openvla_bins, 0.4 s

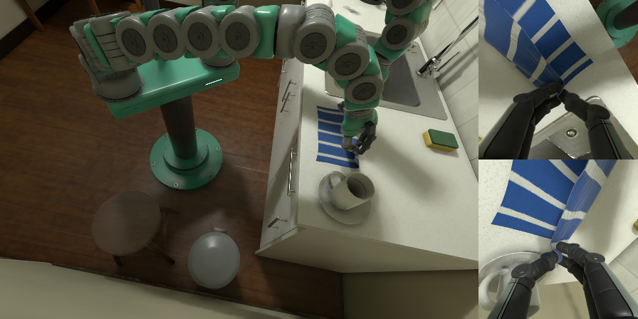R 351 -32 638, 35 59 72, 88 -47 -4, 0, tips 0 -3 146, 12 5 148, -12 4 147. L 385 -209 739, -10 47 87, -59 -74 33, 0, tips 0 7 146, 12 -3 148, -12 -2 147. Camera 1495, 11 -48 -87

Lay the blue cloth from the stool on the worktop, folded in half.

115 131 135 132 119 133 0 128 128 128 128 128 128 128 128 128 115 130 136 128 128 128 0 128 128 128 128 128 128 128 128 128
